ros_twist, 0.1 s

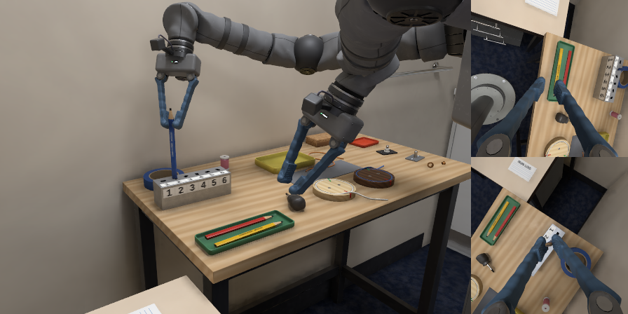R 693 -266 201, 10 40 -91, 97 -25 0, 11. L 440 -41 144, 44 -7 -89, 52 -79 32, 19. Camera 553 630 428, -1 -94 -33, -100 1 0

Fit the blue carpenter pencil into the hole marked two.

right_twist: {linear: {x: -0.001, y: 0.000, z: -0.049}, angular: {x: 0.01, y: -0.04, z: 0.00}}
right_gripper: {position: 0.000}
left_twist: {linear: {x: 0.000, y: 0.000, z: 0.000}, angular: {x: 0.00, y: 0.00, z: 0.00}}
left_gripper: {position: 0.019}
